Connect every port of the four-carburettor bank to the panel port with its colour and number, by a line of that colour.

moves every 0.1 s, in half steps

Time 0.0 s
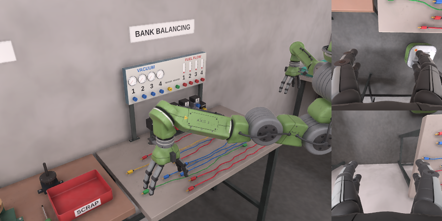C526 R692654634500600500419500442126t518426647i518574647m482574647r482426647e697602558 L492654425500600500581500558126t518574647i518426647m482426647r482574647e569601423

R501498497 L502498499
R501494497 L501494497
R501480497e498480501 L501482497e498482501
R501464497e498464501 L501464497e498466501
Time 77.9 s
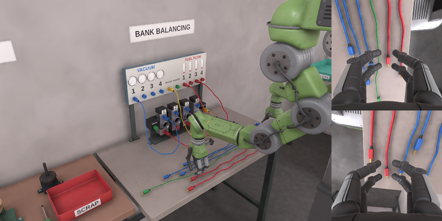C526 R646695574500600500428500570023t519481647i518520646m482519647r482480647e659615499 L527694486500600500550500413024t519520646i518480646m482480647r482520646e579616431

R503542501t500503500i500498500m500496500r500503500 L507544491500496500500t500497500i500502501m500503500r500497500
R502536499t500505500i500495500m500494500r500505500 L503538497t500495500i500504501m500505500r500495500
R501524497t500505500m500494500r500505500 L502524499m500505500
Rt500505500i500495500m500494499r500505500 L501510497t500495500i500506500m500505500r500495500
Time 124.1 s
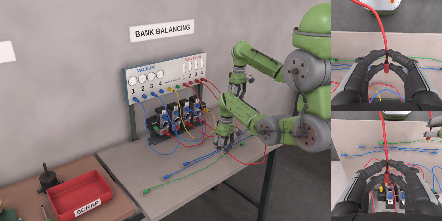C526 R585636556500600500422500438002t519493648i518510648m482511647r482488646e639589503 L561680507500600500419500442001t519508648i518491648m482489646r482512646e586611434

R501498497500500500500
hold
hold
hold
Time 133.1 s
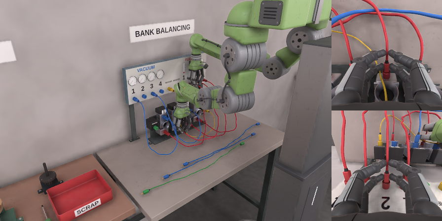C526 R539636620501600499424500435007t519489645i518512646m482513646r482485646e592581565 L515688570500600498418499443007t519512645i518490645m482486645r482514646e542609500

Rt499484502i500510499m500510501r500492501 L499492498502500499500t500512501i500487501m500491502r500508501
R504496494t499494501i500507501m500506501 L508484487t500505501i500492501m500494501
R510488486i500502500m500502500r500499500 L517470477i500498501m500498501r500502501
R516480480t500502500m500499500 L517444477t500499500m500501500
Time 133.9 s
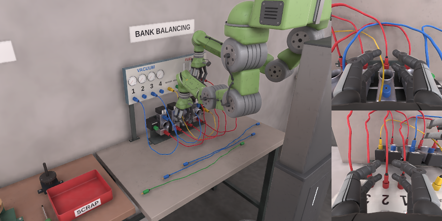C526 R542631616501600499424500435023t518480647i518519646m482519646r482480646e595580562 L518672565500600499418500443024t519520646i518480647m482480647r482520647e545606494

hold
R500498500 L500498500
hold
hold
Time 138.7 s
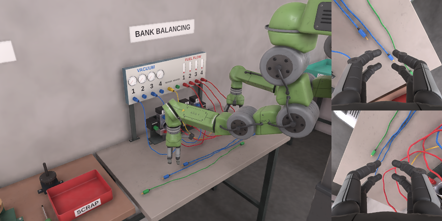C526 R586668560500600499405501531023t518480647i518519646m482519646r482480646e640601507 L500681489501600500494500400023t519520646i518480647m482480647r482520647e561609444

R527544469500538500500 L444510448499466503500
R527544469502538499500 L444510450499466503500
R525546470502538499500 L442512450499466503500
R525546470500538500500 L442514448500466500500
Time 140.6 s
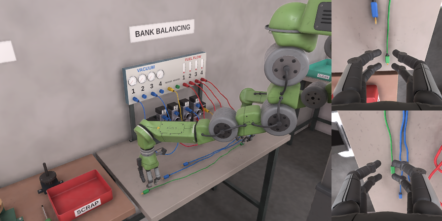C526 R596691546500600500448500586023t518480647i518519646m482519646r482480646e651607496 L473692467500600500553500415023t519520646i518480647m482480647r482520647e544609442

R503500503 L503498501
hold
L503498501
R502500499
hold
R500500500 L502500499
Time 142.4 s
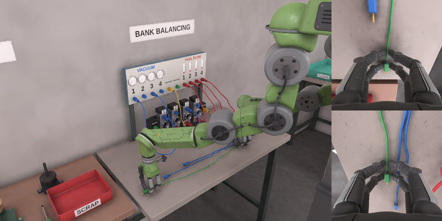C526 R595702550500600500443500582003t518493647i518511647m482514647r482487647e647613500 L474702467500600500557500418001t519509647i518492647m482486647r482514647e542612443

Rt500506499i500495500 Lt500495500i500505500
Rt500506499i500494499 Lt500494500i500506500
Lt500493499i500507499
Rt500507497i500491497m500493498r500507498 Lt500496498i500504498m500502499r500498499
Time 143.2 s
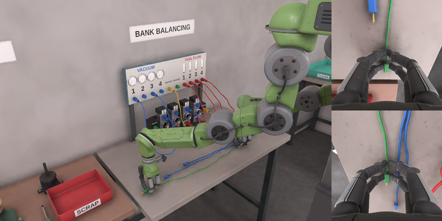C526 R595701550500600500443500582000t518495647i518510647m482512646r482489646e647613499 L474701467500600500557500418000t519504647i518496647m482488646r482511646e542612443

R500458500502492499500e508498493 L502458499500508500500
R500444500500482500500 L506450500498518501500i500539471
R489442500500472500500 L515452507498526501500
R478444503500466500500 L525460517500530500500
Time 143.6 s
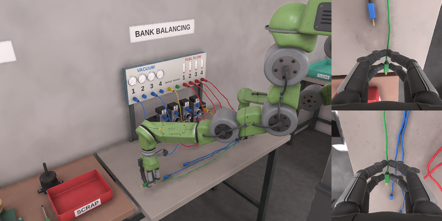C526 R594691550500600501434500575000t518495647i518510647m482512646r482489646e649611498 L475692467499600499548500412000t519504647i518495647m482488646r482511646e546610442

R470448504500464500500 L534468524500534500500
R468448505500464500500 L540474530500534500500
R465448504500464500500 L543476532499534498500
R465448504500462500500 L543476532499534498500
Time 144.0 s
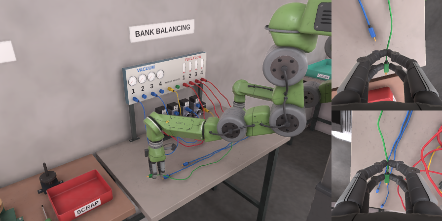C526 R586680551500600501416500555000t518495647i518510647m482512646r482489646e645608500 L482686473499600499525500403000t519504647i518495647m482488646r482511646e552610442

R465450504498462501500 L542478530499534498500
R465452502498464501500 L544480529502534499500
R463450502500464500500 L543478532502534499500
R463450504500464500500 L543478532499534498500
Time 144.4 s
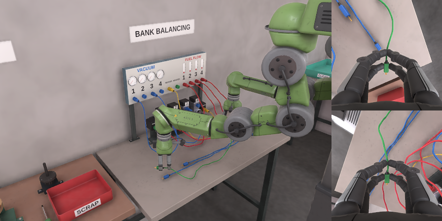C526 R578670552500600501405500530000t518495647i518510647m482512646r482489646e639604504 L491682480499600500500500400000t519504647i518495647m482488646r482511646e558609442

R463450504500464500500 L543478532499534498500
R465450504500464500500 L542478530500534500500
R465450504500464500500 L542480530500534500500
R465450502498464501500 L543478532500534500500
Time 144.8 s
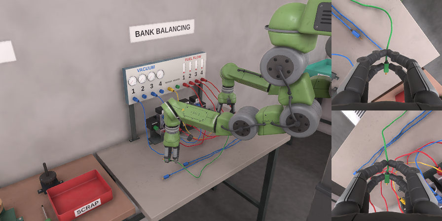C526 R571659553500600501400500503000t518495647i518510647m482512646r482489646e633600507 L500677487499600499475499403000t519504647i518495647m482488646r482511646e563608442

R463450502500464500500 L545480531501534497500
R463450504500464500500 L543478532501534497500
R464450506500464500500 L541480532499534498500
R463450504500464500500 L541478532500534500500
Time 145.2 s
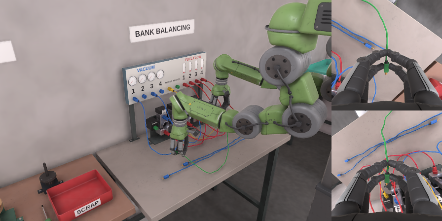C526 R562649554500600500403500477000t519495647i518510647m482512646r482489646e626594511 L509673494499600500451499413000t519504647i518495647m482488646r482511646e566607442

R463450504500464500500 L543480532500534500500
R466452506501462502500 L539478533500534500500
R467456509501464502500 L535480532499534498500
R468464511500466500500 L526484533499532498500
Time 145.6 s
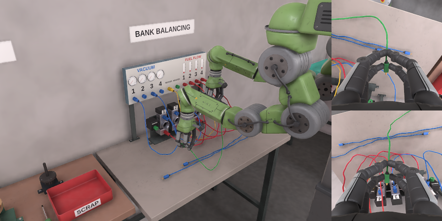C526 R555640555500600501411500454000t518496647i518508647m482512646r482489646e619589514 L516669500499600499433499426000t519504647i518495647m482488646r482511646e568606443

R477476512500472500500 L514490527501528497500
R487490511500478500500 L500494517502520499500
R496496506501488502500 L498498507500510500500
hold
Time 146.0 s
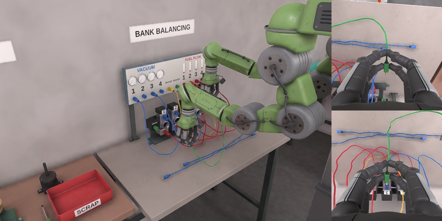C526 R550636558500600500422500438000t518496647i518508647m482512646r482489646e615586516 L517668505500600500421500439000t519504647i518495647m482488646r482511646e567606445

hold
hold
hold
Ri500462473
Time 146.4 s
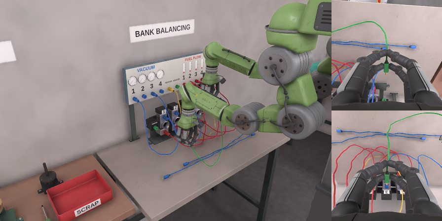C526 R551636558500600501422500438000t518496647i518508647m482512646r482489646e615586516 L518668505500600499421500439000t519504647i518495647m482488646r482511646e567606445

L499500498
R502500499
hold
hold
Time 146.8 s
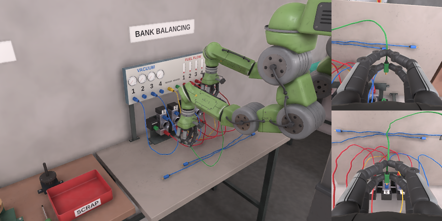C526 R550636558500600501422500438000t518496647i518508647m482512646r482489646e615586516 L517668505500600499421500439000t519504647i518495647m482488646r482511646e567606445

hold
hold
L502500499 B502500500
B510500500
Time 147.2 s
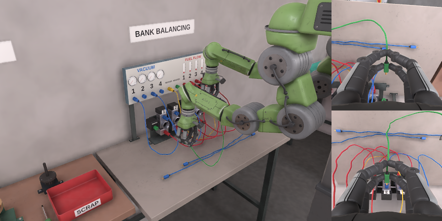C526 R550636558500600501422500438000t518496647i518508647m482512646r482489646e615586516 L517668505500600500421500439000t519504647i518495647m482488646r482511646e567606446

B522500500
B533500500
B541500500
B546499500
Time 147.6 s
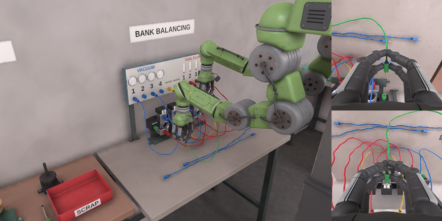C526 R544636567499600501422500438000t518496647i518508647m482512646r482489646e607586526 L510668514500600500421500439000t519504647i518495647m482488646r482511646e559606456

B548499500
B545499500
R506494494500500500500 B539500500
B531500500
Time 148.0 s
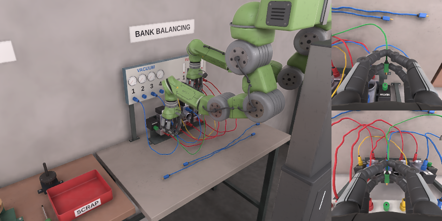C526 R532637584500600500422500438000t518496647i518508647m482512646r482489646e597586542 L498668531500600499421500439000t519504647i518495647m482488646r482511646e549606471

B521500500
B509500500
L505496496
R507496495
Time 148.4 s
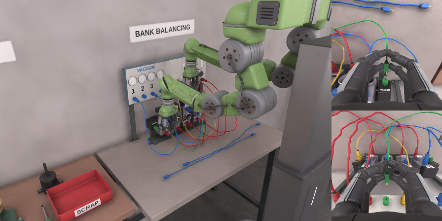C526 R528636588500600500422500438000t518496647i518508647m482512646r482489646e594586546 L495668535500600499421500439000t519504647i518495647m482488646r482511646e546606475

hold
hold
hold
hold
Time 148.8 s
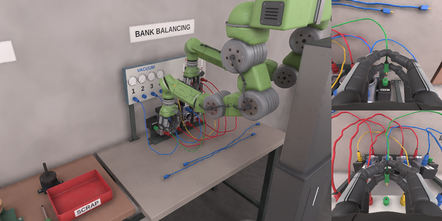C526 R529636588500600500422500438000t518496647i518508647m482512646r482489646e593586546 L496668535500600499421500439000t519504647i518495647m482488646r482511646e545606476

hold
hold
hold
hold
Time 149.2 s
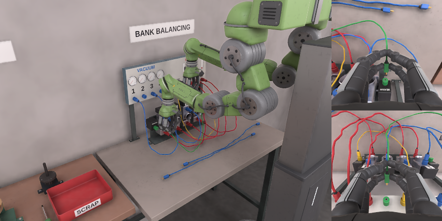C526 R529636588500600500422500438000t518496647i518508647m482512646r482489646e593586546 L496668535500600499421500439000t519504647i518495647m482488646r482511646e545606475

hold
R498500507 L498506505
R494500513 L493514511
R488498519 L490524518
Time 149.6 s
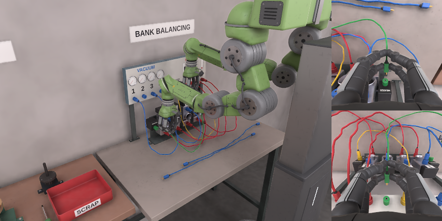C526 R528636589500600500422500438000t518496647i518508647m482512646r482489646e592586547 L495669536500600499421500439000t519504647i518495647m482488646r482511646e544606477

R482496527 L485532522
R481496530 L482530527
R483498525 L481522526503500501500
R489498517 L486510522
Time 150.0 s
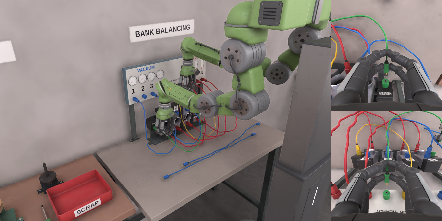C526 R524636595500600500422500438000t518496647i518508647m482512646r482489646e588583552 L491676541500600500421500439000t519504647i518495647m482488646r482511646e540608482

R495498510 L494502513
L498498505
R504498499
hold
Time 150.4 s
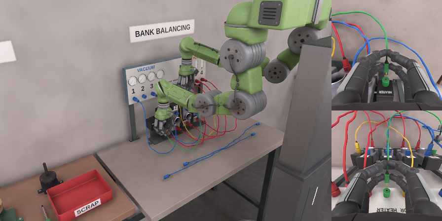C526 R523636596500600500422500438000t518496647i518508647m482512646r482489646e587582553 L490676543500600500421500439000t519504647i518495647m482488646r482511646e539608483

R502498499
hold
hold
hold
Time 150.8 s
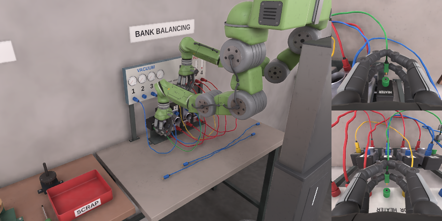C526 R523636597500600500422500438000t518496647i518508647m482512646r482489646e586582553 L490676543500600500421500439000t519504647i518495647m482488646r482511646e539608483

hold
hold
hold
R494500508 L494500508500504500500
R488500519498500501500 L488502519
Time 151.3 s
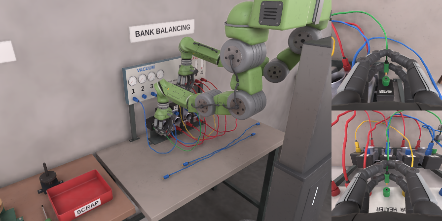C526 R522636598500600500422500438000t518496647i518508647m482512646r482489646e586582553 L489676544500600500420500440000t519504647i518495647m482488646r482511646e538608484

R483500525 L485502522500504500500
R486500522 L484500520
R490498518 L487496517500500500500
R494496513 L492494513
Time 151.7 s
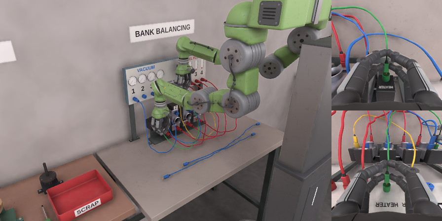C526 R519637602500600499422500438000t518496647i518508647m482512646r482489646e582579557 L486677548500600500419500441000t519504647i518495647m482488646r482511646e535607489

R496496508 L497496510
L498496507
hold
hold
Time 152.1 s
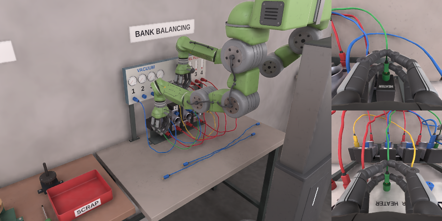C526 R518636602500600499422500438000t518496647i518508647m482512646r482489646e581578558 L485677549500600499419500441000t519504647i518495647m482488646r482511646e534606490

hold
hold
R498496505 L497494510
R494496508 L493492515
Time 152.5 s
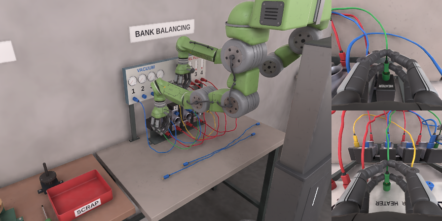C526 R518636603500600499422500438000t518496647i518508647m482512646r482489646e581578558 L485677549500600499419500441000t519504647i518495647m482488646r482511646e534606490

R493496511 L486490522
R490496514 L484488527
R487496517 L485488524
R486494520
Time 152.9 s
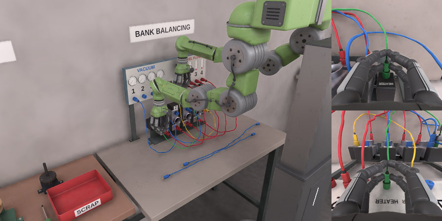C526 R518636604500600499422500438000t518497647i518508646m482511646r482489646e579576560 L484676550501600498419500441000t519504647i518495647m482488646r482511646e531605493

R486494520 L488492521
R486494520
hold
R486496520 L488494521
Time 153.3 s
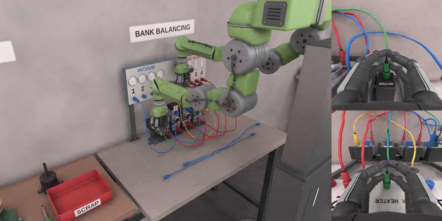C526 R517636604501600499422500438000t518497647i518508646m482512646r482489646e578575561 L484676550501600498419500441000t519504647i518495647m482488646r482511646e531605493

hold
hold
R494496508501500502500t500527482i500462474m500464477r500536477e503510497 L495496510503500501500t499473482i500539471m500537476r500463476
R502498499500500500500t500518488i500472483m500473485r500527485 L503498501500500500500t499482488i500528481m500528484r500472484
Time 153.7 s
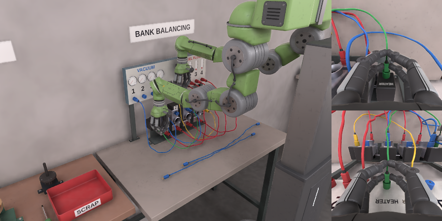C526 R518636604501600498422500438000t518496647i518508646m482512646r482489646e579576561 L484676550501600499419500441000t519504647i518495647m482488646r482511646e532605493

R502498499t500499497i500493495m500492496r500508496 L503498501t499500496i500505494m500509495r500492495
R502498499500498500500t500486500i500509500m500506501r500494501 L503496501t500513500i500488499m500494500r500506500
Rt500484500i500513501m500508501r500491501 Lt500515501i500484500m500492501r500509501
Rt500486501i500515502m500508501r500491501 L502494499i500483502m500491501r500509501
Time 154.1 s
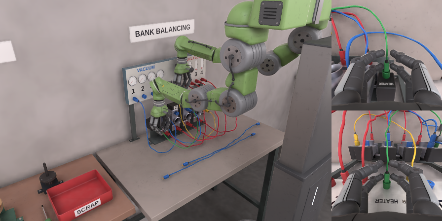C526 R517636604501600498422500437017t518483646i518516646m482517647r482483646e579577560 L484676550501600498419500441016t518517646i518485646m482484646r482517646e532605492

R505494496t500494500i500508500 L510488492t500505501i500491501m500492501r500506501
R511488488t500499500i500502500m500502500r500498500 L516476484t500501500i500498500m500493501r500501500
R519480481t500502500r500501500 L519456481
R522476478m500499500 L517442483
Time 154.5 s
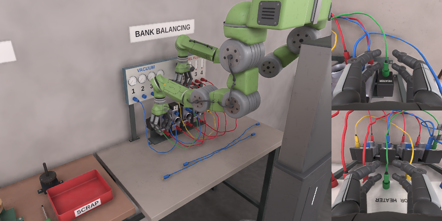C526 R518634602501600498422500437025t518480646i518520646m482520647r482479647e581578558 L486672548501600499419500441024t518519647i518480646m482478647r482520647e535605488

R516478484 L513448489
R508486493 L505466496m500499500
R502494499 L500484500m500502500
Lm500503500
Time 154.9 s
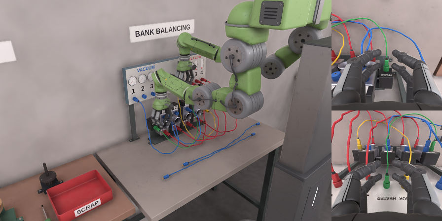C526 R520631600501600498422500437023t518481647i518520647m482520647r482480647e583577557 L487664546501600499419500441023t518519647i518480646m482478647r482520647e536602487

hold
R504496499
hold
hold
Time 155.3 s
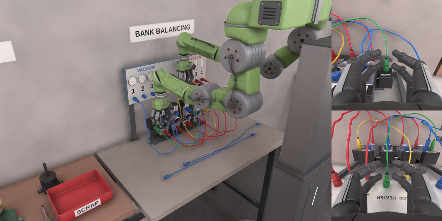C526 R520631600501600498422500437023t518481647i518520647m482520647r482481647e582577557 L487664547501600499419500441023t518519647i518480646m482480647r482520647e536602487

R505498496 L504498499
L504498499
R504498499
hold
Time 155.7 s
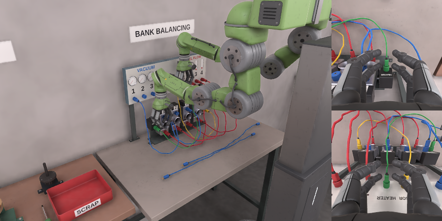C526 R520631600501600498422500437023t518481647i518520647m482520647r482481647e583577557 L487664546501600499419500441023t518519647i518480646m482480647r482520647e536602487

L504498499
hold
B496500500
B484500500
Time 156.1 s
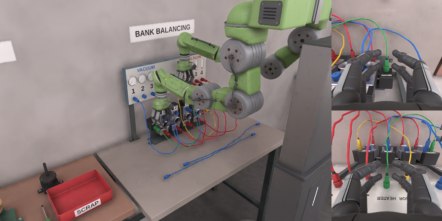C526 R521631600501600498422500437023t518481647i518520647m482520647r482481647e583577556 L488664546501600498419500441023t518519647i518480646m482480647r482520647e536602487

B467500500
B454500500
B448500500
B450500500
